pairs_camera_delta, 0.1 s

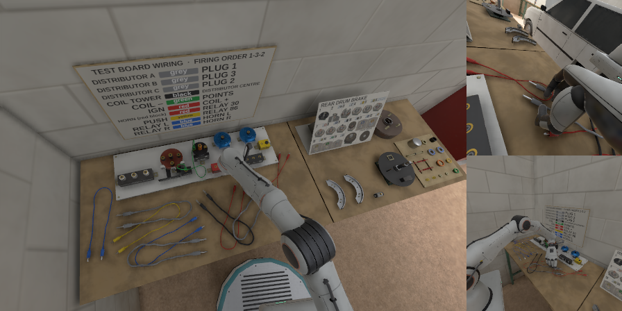R 132 162 1022, 9 35 93, 82 51 -27, 10, tips 24 44 155, 25 89 156, 8 62 105, -14 57 94, -31 56 84. Base. Camera 989, 11 -43 -89

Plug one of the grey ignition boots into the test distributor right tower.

position x=+3 y=+0 z=+4 rotation rx=+0.0 ry=-0.1 rz=+0.6 grip=+1 thumb thumb_x=+0 thumb_y=+0 thumb_z=+0 index index_x=-1 index_y=+1 index_z=+1 middle middle_x=+0 middle_y=+0 middle_z=+0 ring ring_x=+0 ring_y=+0 ring_z=+0 little little_x=+0 little_y=+0 little_z=+0 | base forward=+0 left=+0 turn_left=+0.0
